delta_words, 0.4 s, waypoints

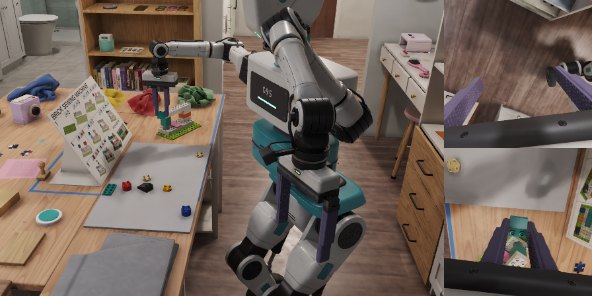R -237 717 1719, 0 100 0, -99 0 16, 30. L 162 575 748, 0 100 0, -45 0 89, 128. Base. Camera 861, 0 45 89, 100 -1 0

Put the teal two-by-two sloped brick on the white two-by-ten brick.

R up 1 away 50 cw 18 close 30 L right 1 up 1 B500500500
